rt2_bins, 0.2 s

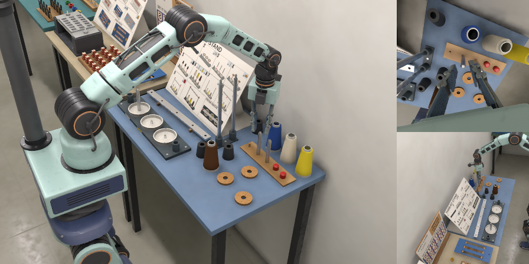R 651 34 135, 0 0 -100, 62 -78 0, 33. Base. Camera -187 -1024 1151, 38 69 -62, 87 -49 0

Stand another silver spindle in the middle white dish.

0 128 128 112 128 128 128 195 128 128 128
